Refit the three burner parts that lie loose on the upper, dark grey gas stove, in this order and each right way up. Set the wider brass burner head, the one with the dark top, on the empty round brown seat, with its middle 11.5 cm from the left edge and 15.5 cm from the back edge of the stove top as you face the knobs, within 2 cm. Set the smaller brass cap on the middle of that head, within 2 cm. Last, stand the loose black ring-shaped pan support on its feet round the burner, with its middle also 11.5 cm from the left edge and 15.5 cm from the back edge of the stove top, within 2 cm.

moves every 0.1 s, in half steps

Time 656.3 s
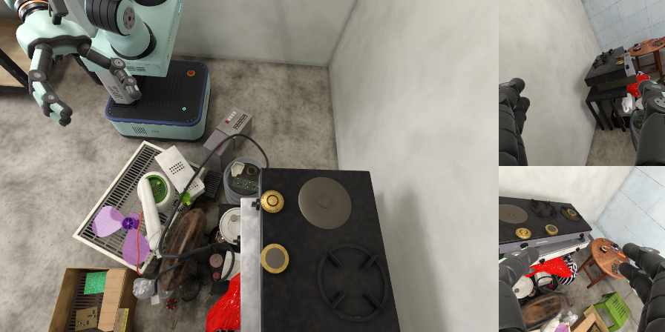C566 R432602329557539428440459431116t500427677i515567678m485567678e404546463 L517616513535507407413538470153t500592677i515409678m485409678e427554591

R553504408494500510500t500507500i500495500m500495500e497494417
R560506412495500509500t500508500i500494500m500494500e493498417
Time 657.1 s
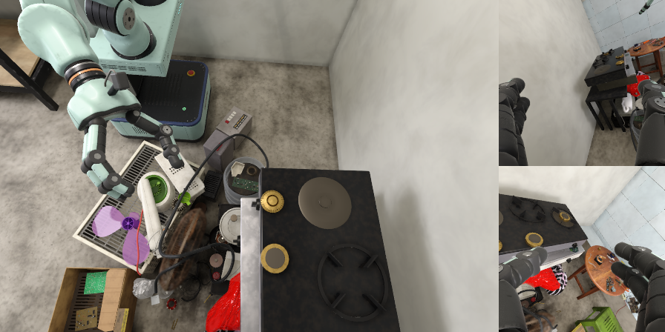C566 R463607292555540427445451432094t500439677i515556678m485556678e398549425 L517616513535507407413538470153t500592677i515409678m485409678e427554591

R585516438497502498500
R585518441498504496500
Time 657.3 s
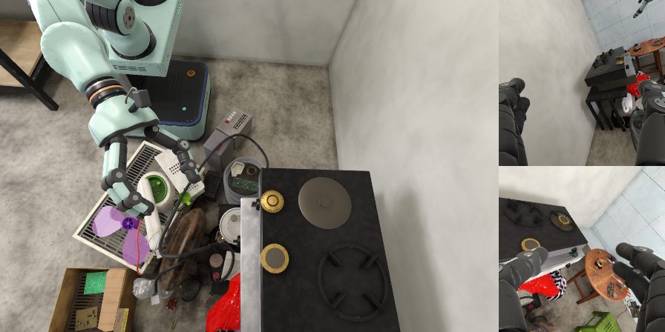C566 R471609286555539426444451433094t500441677i515557678m485557678e395552414 L517616513535507407413538470153t500592677i515409678m485409678e427554591

R587524446502504497500
R586524448503504495500e490560394
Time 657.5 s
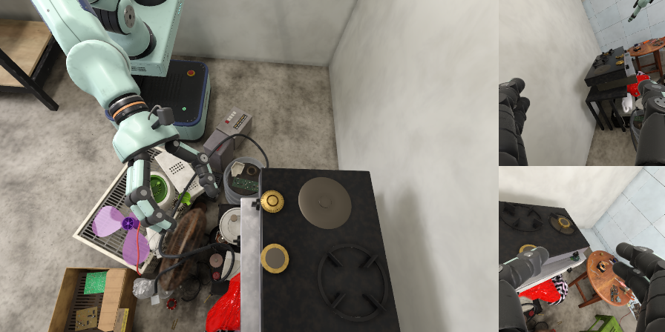C566 R481612280554540426443453433094t500441677i515557678m485557678e393557403 L517616513535507407413538470153t500592677i515409678m485409678e427554591

R587526449504506493500e500570396
R586532451505508491500
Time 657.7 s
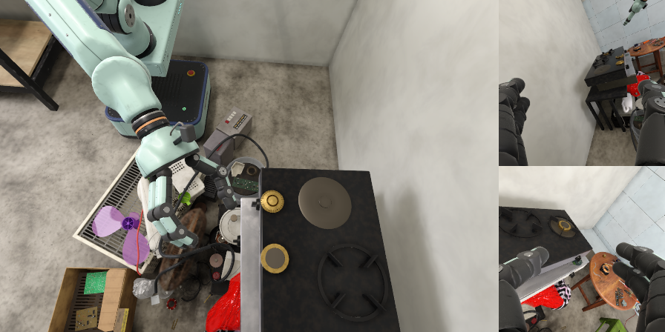C566 R487615276554540426441455433094t500441677i515558678m485558678e393565392 L517616513535507407413538470153t500592677i515409678m485409678e427554591

R588542456508510493500
R585552462511510493500
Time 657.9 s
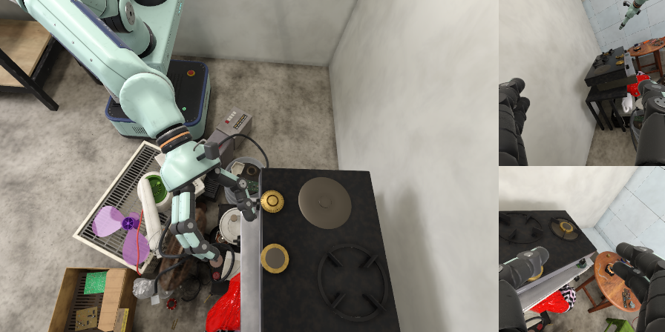C566 R499621270552542425437460434094t500441677i515558678m485558678e396573383 L517616513535507407413538470153t500592677i515409678m485409678e427554591

R582562467514512492500
R574572472516514493500
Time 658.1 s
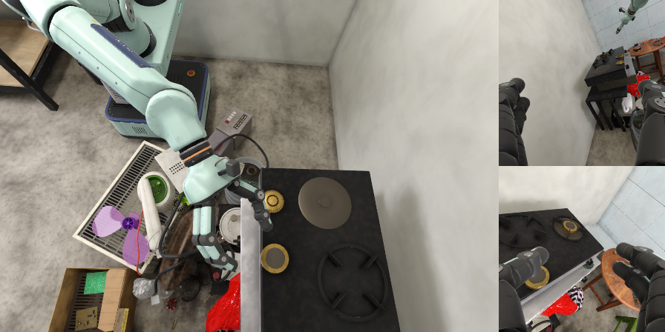C566 R505626268550544425434464434094t500441677i515558678m485558678e402581375 L517616513535507407413538470153t500592677i515409678m485409678e427554591

R568580479518514497500
R559586486520514498500
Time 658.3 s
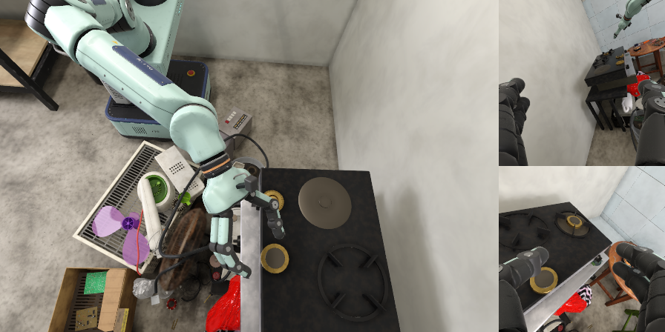C566 R512634265547548426430470435094t500441677i515558678m485558678e410590370 L518616513535507407413538470153t500592677i515409678m485409678e427554591

R551592492521514496500
R543596497522514499500
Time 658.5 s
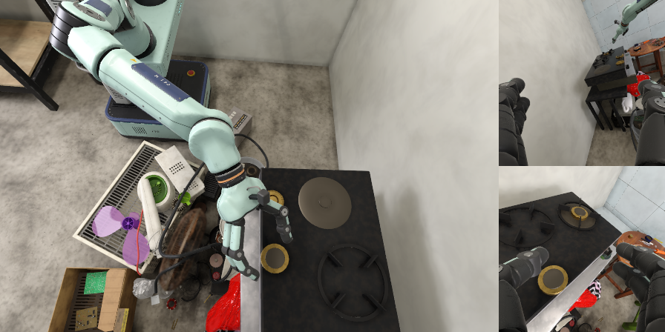C566 R518644264544554428426476437094t500441677i515558678m485558678e416597367 L518616513535507407413538470153t500592677i515409678m485409678e427554591

R535598504522512501500
R529598510522512501500
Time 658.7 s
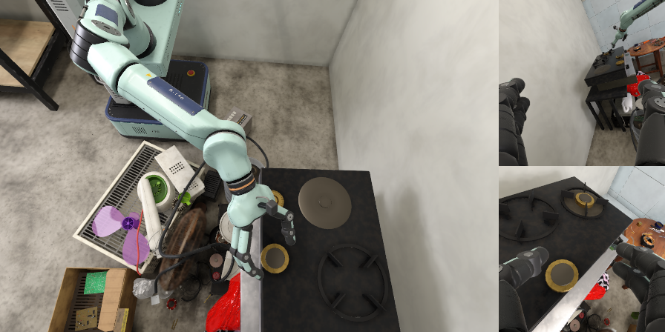C566 R522658265540562432423482439094t500441677i515558678m485558678e422605366 L518616513535507407413538470153t500592677i515409678m485409678e427554591

R523592511522512501500
R520576509520508502500
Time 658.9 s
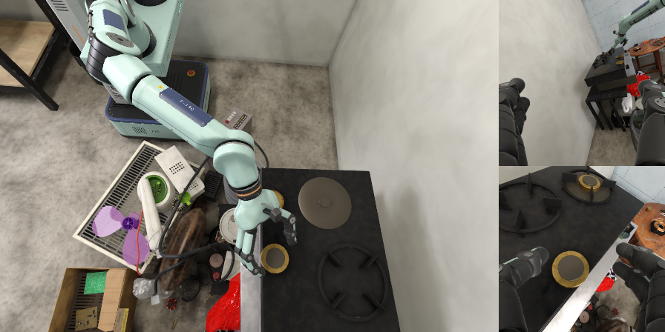C566 R525668266537567436421487441094t500441677i515558678m485558678e427611365 L518616513535507407413538470153t500592677i515409678m485409678e427554591

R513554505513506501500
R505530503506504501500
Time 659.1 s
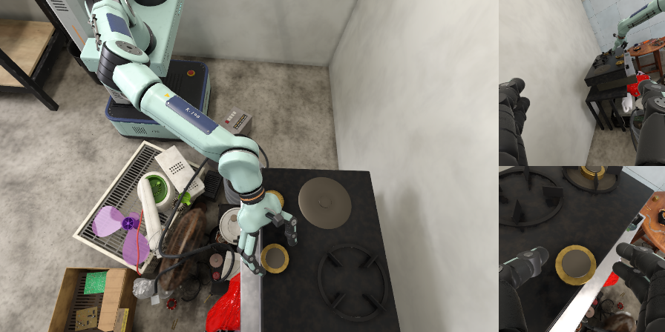C566 R526673266535570438420489442094t500441677i515558678m485558678e431616364 L518616512535507407413538470153t500592677i515409678m485409678e427554591

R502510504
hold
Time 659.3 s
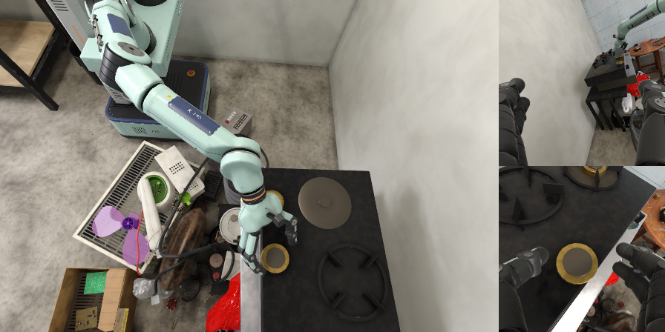C566 R526674267535570438420489442094t500441677i515558678m485558678e432617365 L518616512535507407413538470153t500592677i515409678m485409678e427554591

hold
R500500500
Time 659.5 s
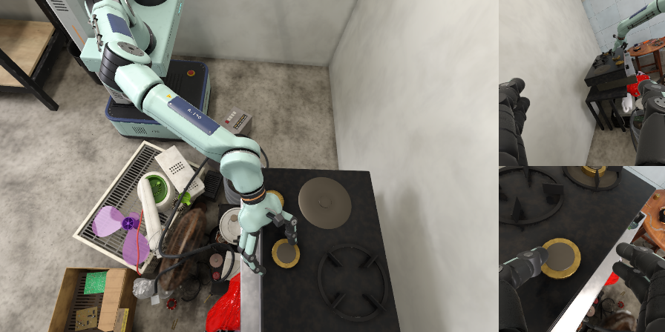C566 R526673267535570438420489442094t500441677i515558678m485558678e432617365 L517616512535507407413538470153t500592677i515409678m485409678e427554591

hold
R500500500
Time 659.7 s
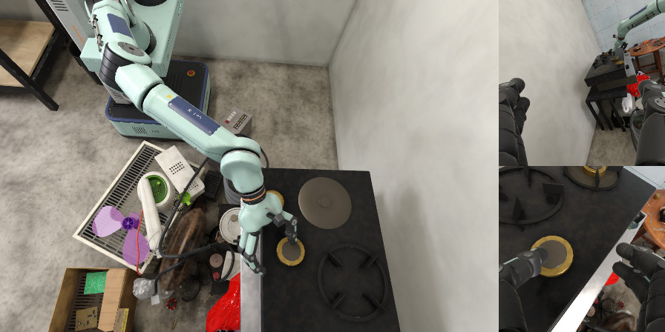C566 R526674267535570438420489442094t500441677i515558678m485558678e432617365 L518616513535507407413538470153t500592677i515409678m485409678e427554591

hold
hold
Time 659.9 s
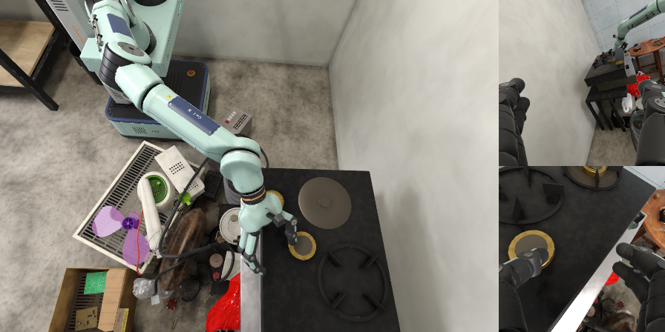C566 R526674267535570438420489442094t500441677i515558678m485558678e432617365 L518616513535507407413538470153t500592677i515409678m485409678e427554591

hold
R515502506499498497500
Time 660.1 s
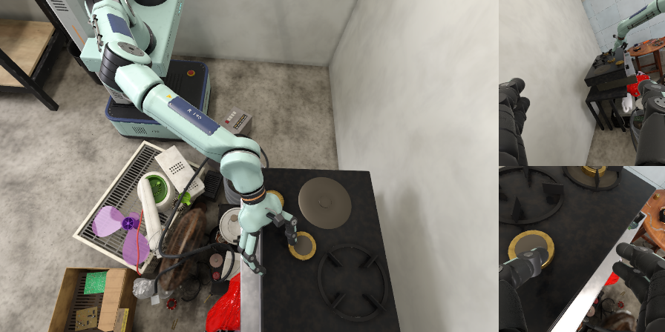C566 R526674267535570438420489442094t500441677i515558678m485558678e432617365 L518616513535507407413538470153t500592677i515409678m485409678e427554591

R531506514498496496500
R552510526495492497500
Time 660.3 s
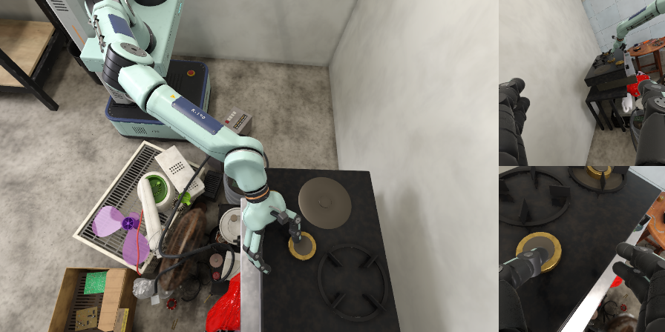C566 R530674269537569438421489440094t500441677i515558678m485558678e433618365 L518616512535507407413538470153t500592677i515409678m485409678e427554591

R567512532495490497500
R573518533493490496500
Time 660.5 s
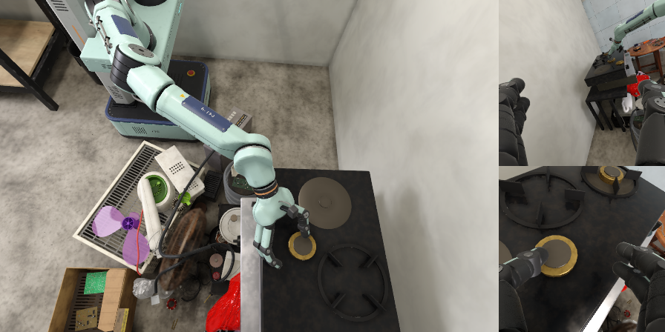C566 R538676272541567438423489437094t500441677i515558678m485558678e436619366 L518616513535507407413538470153t500592677i515409678m485409678e427554591

R569524529493490496500
R552532514
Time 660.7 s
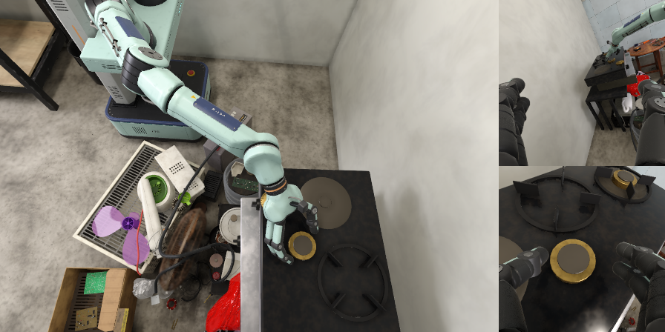C566 R545679275544565438425488435094t500441677i515558678m485558678e441623368 L518616513535507407413538470153t500592677i515409678m485409678e427554591

R532538500497496498500t500502500i500498500m500498500
R519538495t500506500i500495500m500495500
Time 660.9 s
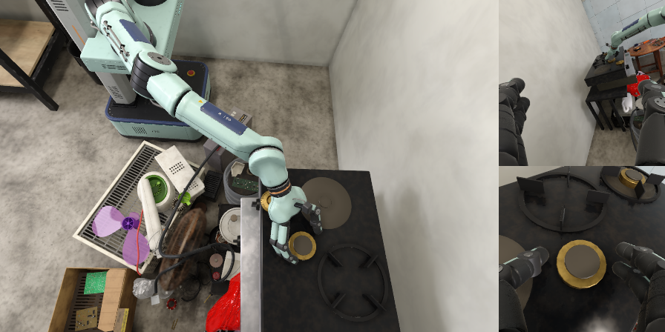C566 R548683275544565438426488434092t500442677i515557678m485557678e445627369 L518616512535507407413538470153t500592677i515409678m485409678e427554591

R509528492t500509500i500491500m500491500
R506514494t500511500i500489500m500489500
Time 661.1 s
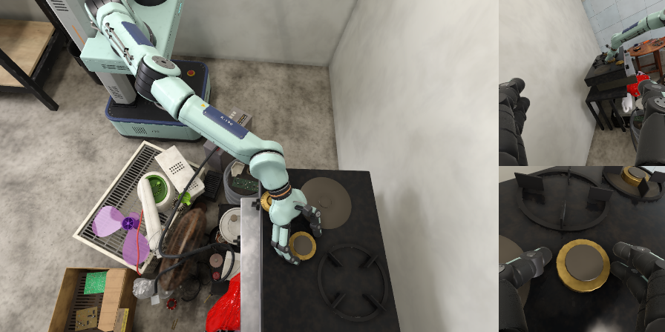C566 R549685274545564438426488434082t500447676i515552678m485552678e446631369 L517616513535507407413538470153t500592677i515409678m485409678e427554591

R501508498t500511500i500488500m500488500
Rt500502500i500499500m500499500
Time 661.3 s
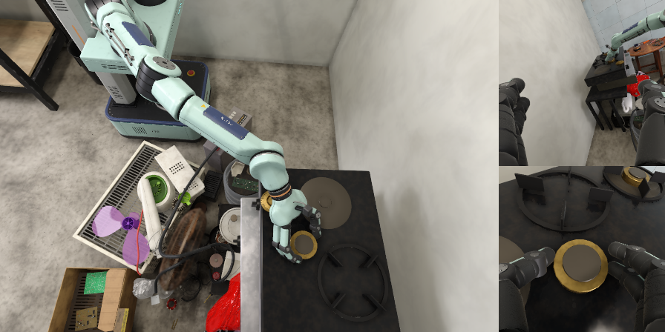C566 R549685274545564438426489434074t500451677i515547678m485548678e447631369 L517616513535507407413538470153t500592677i515409678m485409678e427554591

Rt500509499i500495499m500493499
Rt500521496i500488498m500485498
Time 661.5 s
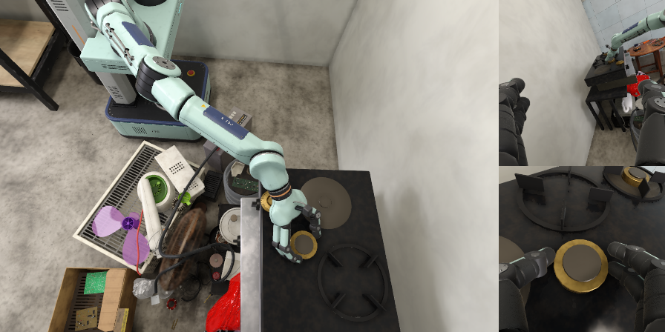C566 R549685274545564438425489434073t500451676i515546678m485548678e447631369 L517616513535507407413538470153t500592677i515409678m485409678e427554591

Rt500529493i500480496m500478496
Rt500526494i500484497m500477496
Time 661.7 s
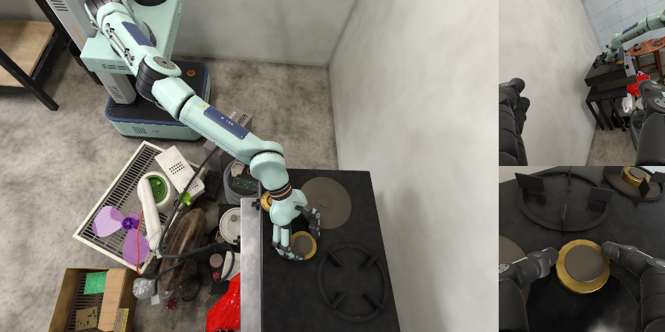C566 R549685274545564438426488434061t500457675i515532675m485551678e447631369 L518616513535507407413538470153t500592677i515409678m485409678e427554591

Rt500530493i500484497m500467494
Rt500525494i500491499m500467495
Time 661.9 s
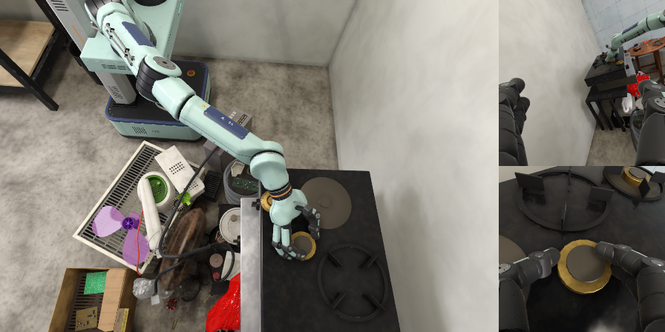C566 R549685274545564438426488434056t500459675i515524674m485552678e447631370 L517616513535507407413538470153t500592677i515409678m485409678e427554591

Rt500521496i500497500m500471496
R498502499t500515498i500505502m500474498
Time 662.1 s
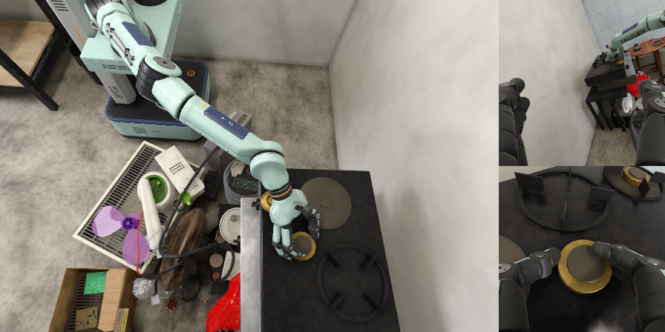C566 R549685274545564438426488434055t500459676i515522674m485552678e447631370 L517616513535507407413538470153t500592677i515409678m485409678e427554591

R500486500t500509499i500510503m500479498
R503470506t500506500i500511503m500481499
